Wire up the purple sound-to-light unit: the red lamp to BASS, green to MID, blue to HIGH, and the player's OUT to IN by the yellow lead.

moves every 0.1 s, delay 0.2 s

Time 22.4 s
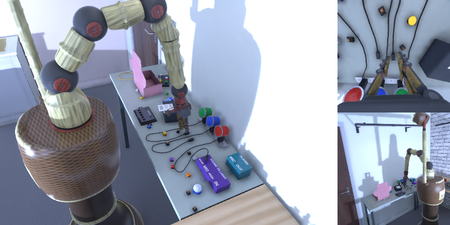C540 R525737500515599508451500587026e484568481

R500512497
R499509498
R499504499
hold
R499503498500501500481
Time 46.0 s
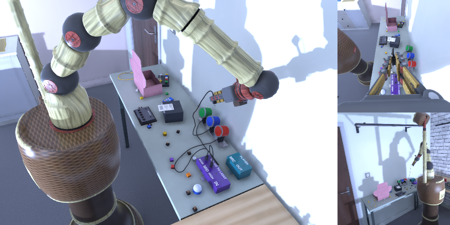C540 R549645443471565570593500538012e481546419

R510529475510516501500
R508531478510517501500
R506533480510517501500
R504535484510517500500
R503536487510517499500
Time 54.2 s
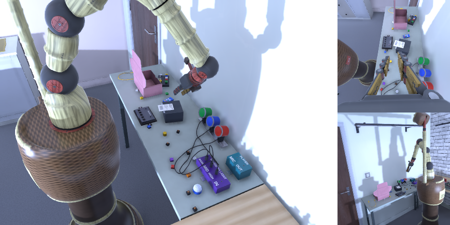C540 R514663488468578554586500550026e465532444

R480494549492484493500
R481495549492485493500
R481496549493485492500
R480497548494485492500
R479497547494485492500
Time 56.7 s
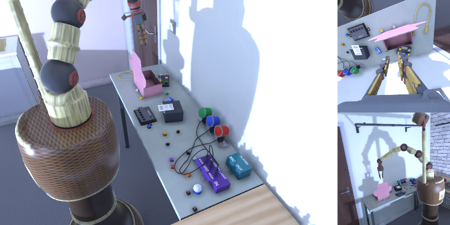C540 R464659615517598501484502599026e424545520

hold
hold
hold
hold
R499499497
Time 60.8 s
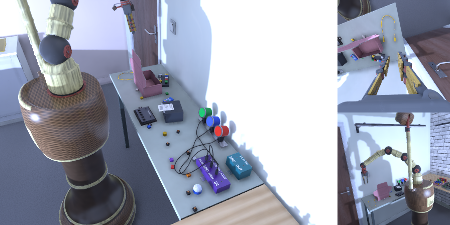C540 R440664674517598502484501599026e401549579

R503548501
R502549500501499500500
R501549500
R500550499
R500550498
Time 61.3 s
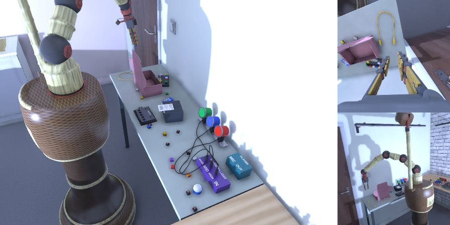C540 R442690675517599502483501599026e404562587

R500549498
R499549497501499499500
R499547498
R499542498
R499534498
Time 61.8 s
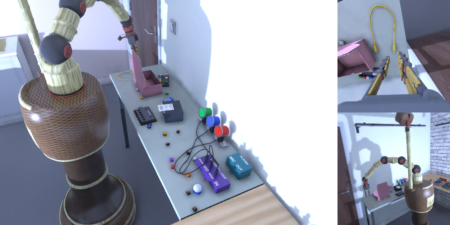C540 R442718675517598502482501598026e406580594

R500526498
R500518498
R500511498
R499505499
hold
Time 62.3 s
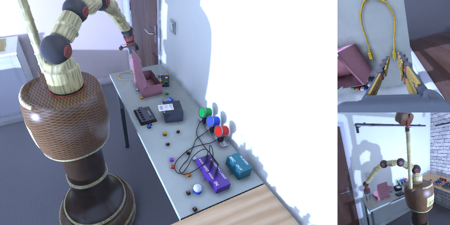C540 R442734675517598502482501598026e407593598

hold
hold
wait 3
R500505498
R500512498
R500516498
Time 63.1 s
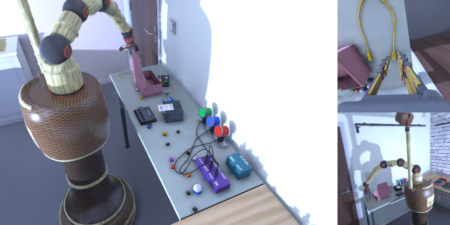C540 R442735675518598503482500598026e407594598

R500514500500501500500
R499511499
R499509498
hold
R500502497
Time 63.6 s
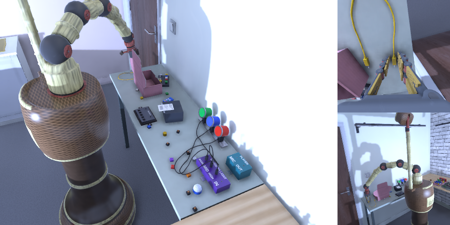C540 R442744675517598502483501599026e408601600

R500502497500500500474
hold
hold
hold
hold
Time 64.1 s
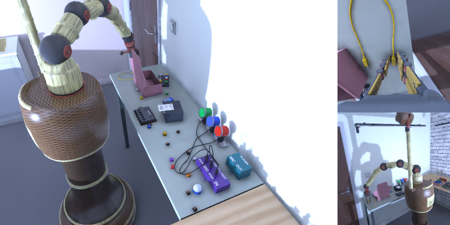C540 R442744676517599503483500599026e408602600

hold
hold
hold
hold
hold
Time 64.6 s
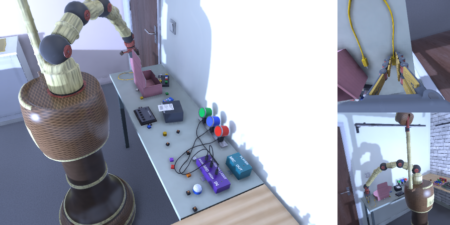C540 R442744676517598503483500599012e408602600

hold
hold
hold
hold
R499491496
R499479496
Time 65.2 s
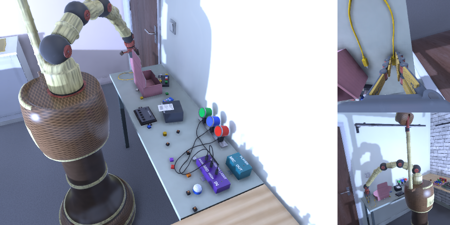C540 R442744676517598503483500599011e408602600

R500464499
R500455499
R503449499
R506447499
R509446500
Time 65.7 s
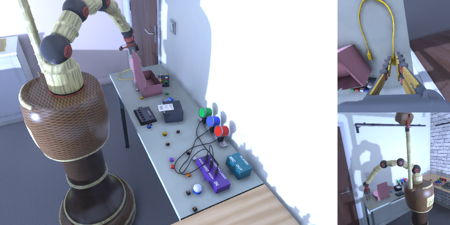C540 R442732675517598503483500599011e407591598

R512447500
R515448500
R517448500
R518447500
R518448498
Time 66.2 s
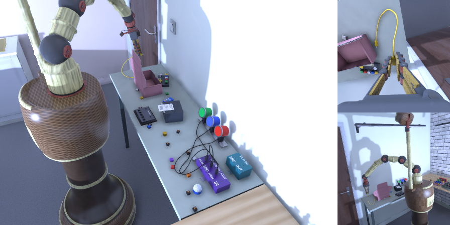C540 R447705676517598503483500599011e408574591

R517449493
R516450487
R515453479
R514456474
R511463473
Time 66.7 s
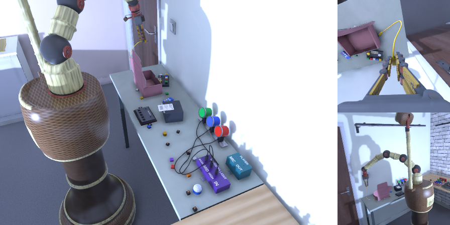C540 R457678674517598503483500599011e411560583

R509469475
R507473479
R505473483
R504471487
R503468490
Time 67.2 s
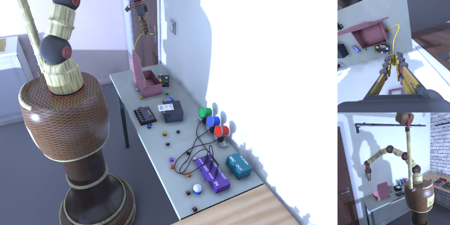C540 R463659661517598503483500599011e411545571

R501465494
R500460497
R499454498
R499449497
R501446493
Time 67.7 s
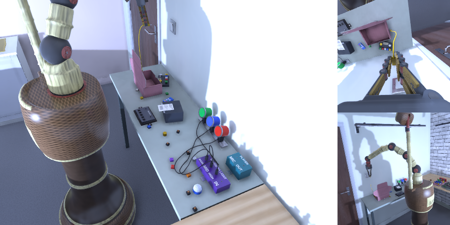C540 R464642658517598503483500599011e409538565

R504450486
R506456481500501500500
R507465477500503500500
R508475477499509500500
R507483478499514500500
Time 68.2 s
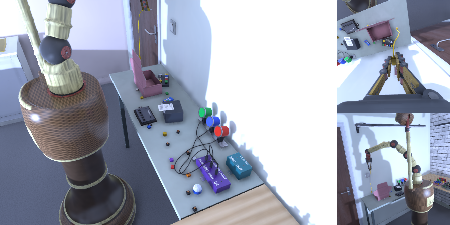C540 R466617653518598503483500599011e407530557

R508491476500517500500
R510496469500518500500
R512498463500519500500
R513497461500519500500
R513498462500519501500
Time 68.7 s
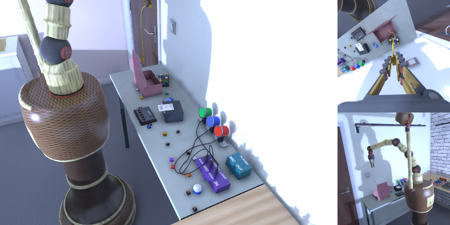C540 R470610641517598498508500600011e407525549

R512499464500519502500
R512499466500519502500
R512498467500519502500
R511497466501519502500
R511497465502518502500
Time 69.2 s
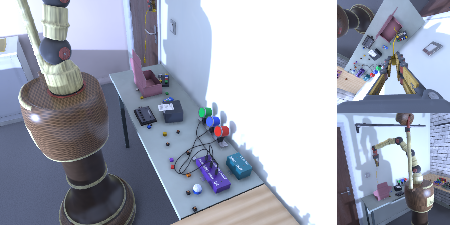C540 R477610621514599493543500590011e408521540

R512497465502518502500
R512498465501519502500
R512498466501519502500
R512499466502518502500
R511498466502518501500
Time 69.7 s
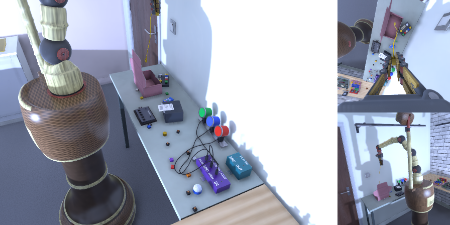C540 R484609604507599493571500570011e409518531

R511498465502519501500
R511497464502519501500
R512498463502519501500
R513498464502518501500
R512498466502517501500
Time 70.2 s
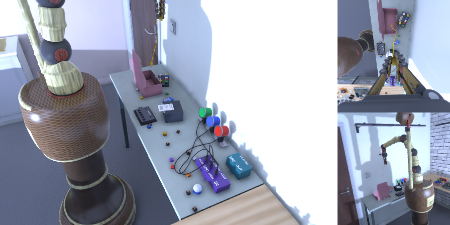C540 R490609586502600496591500541011e409516523

R510498470502513500500
R508498473501508500500
R506498476
R506498479500501500500
R505499482
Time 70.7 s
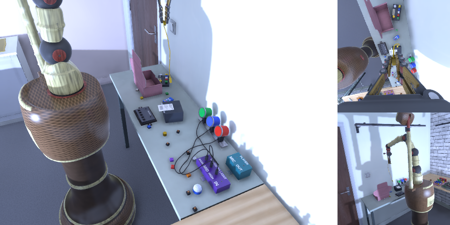C540 R496609569500600499599500516011e409514516

R505499485
R503498489
R502498492
R500498495
hold
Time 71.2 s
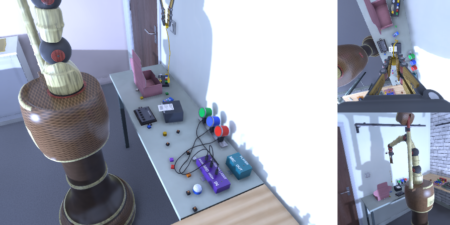C540 R499609561500600500599501515011e409514513

hold
hold
hold
hold
B500497499
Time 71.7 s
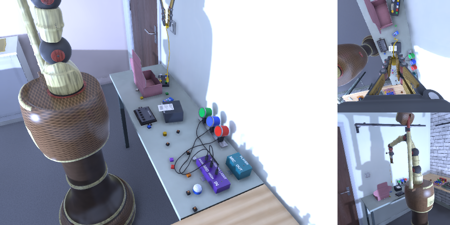C540 R500609560500600499599500515011e409514513

B499489497
B497478494
B496467491
B496459488
B495452486
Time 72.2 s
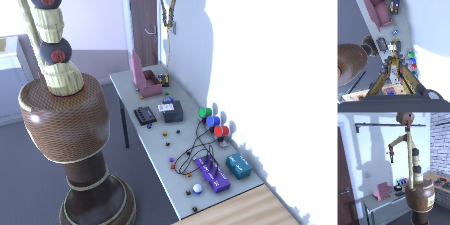C540 R502609556500600499599500514011e411514508

B494446485
B493443484
B493442483
B493442483
B494444484
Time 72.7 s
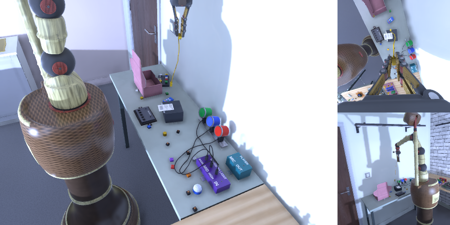C540 R516609523500600499600501509011e422514482

B495449486
B495456488
B496464490
B497473492
R497498503499500499500 B498483495
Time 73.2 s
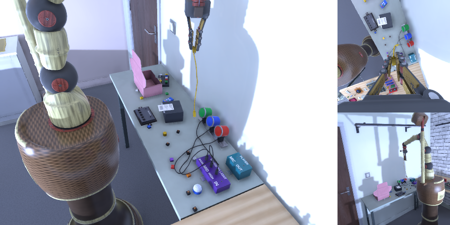C540 R530609488499600500600501503011e433514453

hold
hold
hold
hold
hold
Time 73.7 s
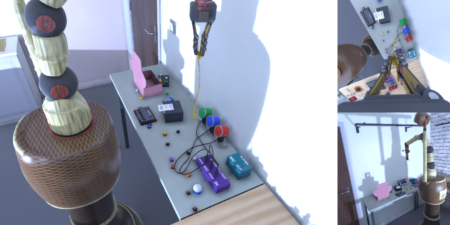C540 R532609480500600499600500502011e436514445

R499498496
hold
hold
hold
hold
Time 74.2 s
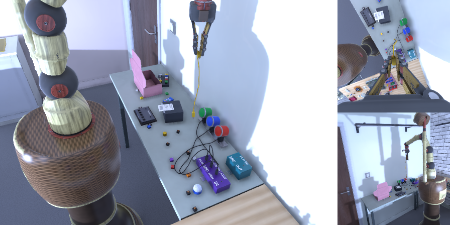C540 R532609480500600499600500502011e436514445

hold
hold
hold
hold
hold
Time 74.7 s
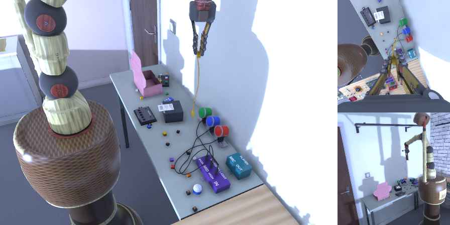C540 R532609480500600499600500502011e436514445

hold
R501499494
R503499488
R506499482
R508499478501500500500
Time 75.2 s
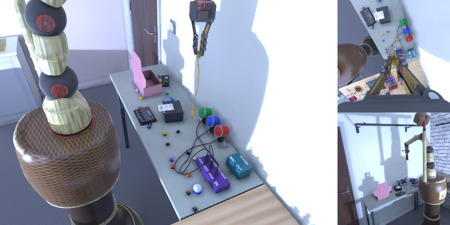C540 R532609479500600499600500502011e436514445

R509499475502501500500
R510499472504502500500
R512499466506503499500
R514499461508504499500
R516499456511506499500
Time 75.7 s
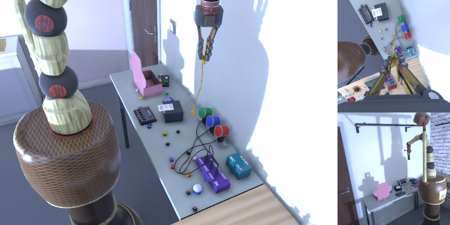C540 R537609468500600502600500500011e437514442

R518500452512507499500
R519501450513507499500
R519501449514507498500
R518501449514507498500
R518501450514507497500
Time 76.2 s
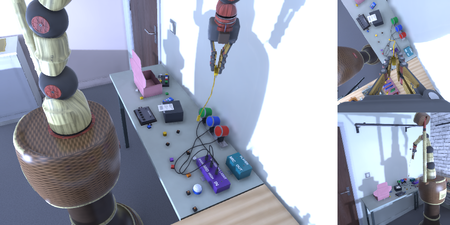C540 R546610444502597523599500490011e442516432

R518501451513507497500
R517501451513507497500
R517501451514507496500
R518501451514507495500
R518501451514508495500
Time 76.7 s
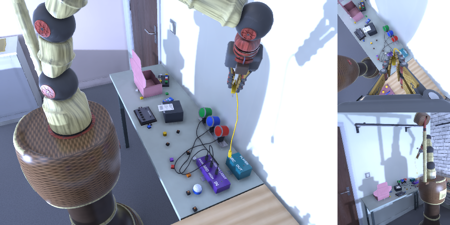C540 R557611417511588547597500477011e453522417

R517502451513508495500
R517504451513507494500
R517505452514507494500
R517510454514508494500
R516515457514508494500
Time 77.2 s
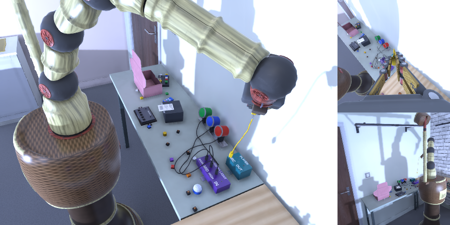C540 R567613389526571565593499464011e463533397

R514520461513508493500
R512525466513508492500
R509529472513508492500
R507533476512507492500
R506537480512507492500
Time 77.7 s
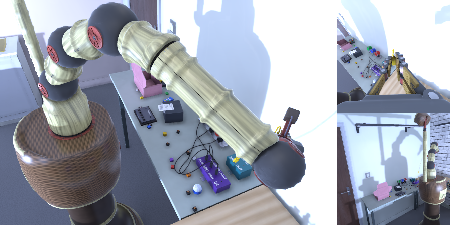C540 R576623366542549576588499452011e470551377

R505543484511507493500
R504548490510507494500
R502549497508505494500
R501544510505504495500
R501537521503503497500
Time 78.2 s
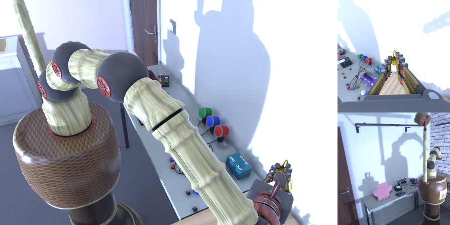C540 R580645354557526578581499441011e475572364

R501531528
R501529530501500500500
R502528531
R502527534500500500500
R503521542
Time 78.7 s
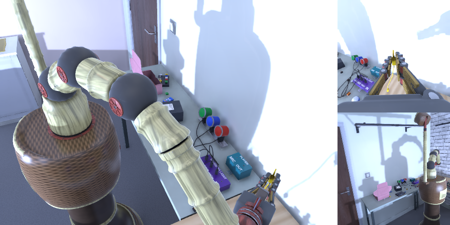C540 R581665364561518577578499438011e479583365

R503516549
R504512553
R504513553
R504516551
R504519548
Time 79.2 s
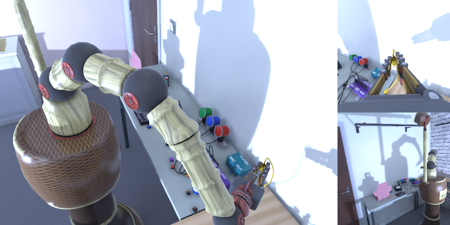C540 R584677387561518577578499438011e485584375

R503525545
R503529542
R502534538
R502535534
R501539530
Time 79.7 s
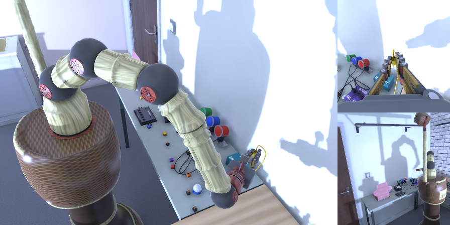C540 R587690413561519577578499438011e493589387

R501540525
R500539518
R499535511
R499526505
R499516502
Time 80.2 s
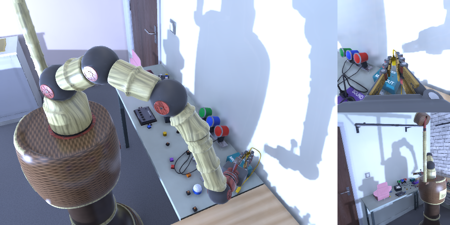C540 R589712428561518577579499438011e499607394

R498507501
hold
hold
hold
R499498500
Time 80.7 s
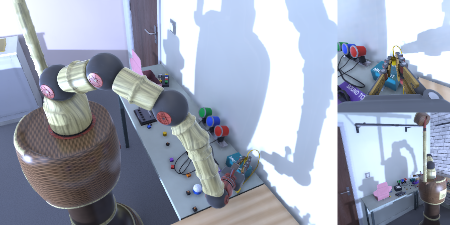C540 R589721429561518577578499438011e500615394

hold
R499498501
hold
hold
R498497501
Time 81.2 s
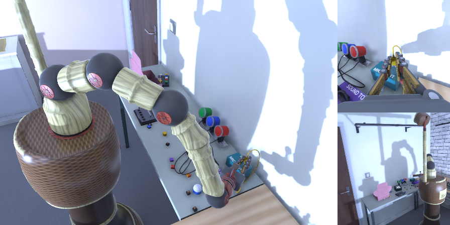C540 R589721429561519577578499438011e500615394

hold
hold
R498501501501500499500
R497504501502500499500
R497504501
R498502500501500499500
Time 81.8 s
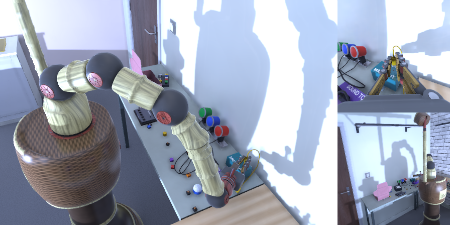C540 R589721429561518577578499438011e501615394

hold
hold
R499497501
hold
hold
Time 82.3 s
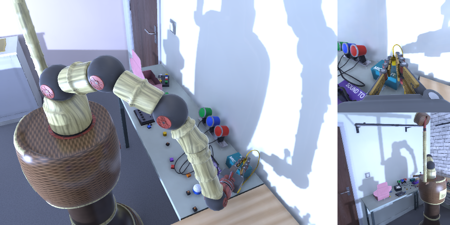C540 R588723429561516577578499438011e501618394

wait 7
R499499501
R499500501
R499502501
R499503501
R498504501
R498504501
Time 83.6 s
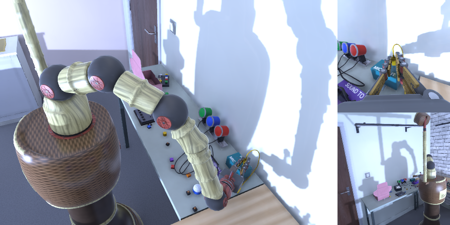C540 R589724429561516577578499438011e501619394

hold
hold
hold
R498503501
R498507501
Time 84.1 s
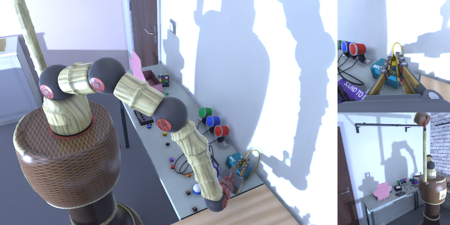C540 R589725430561515577578499438011e501621394

R498509501
R499509501
R499511501
R499513501
R499512502
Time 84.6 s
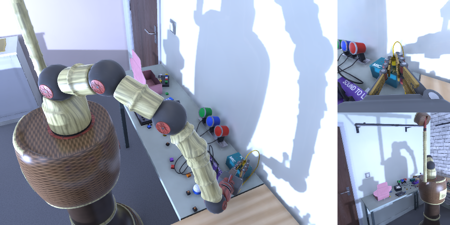C540 R589727429561514578579499438011e501624394

hold
hold
R498503501
R498498501
R498496501
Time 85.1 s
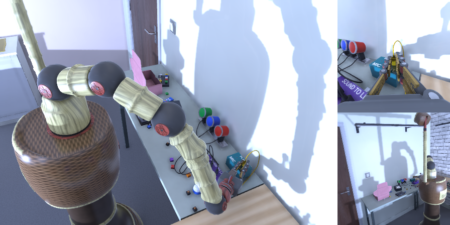C540 R589728429561514578579499438011e501627394

hold
hold
R498497501499500500514
R498498501
hold
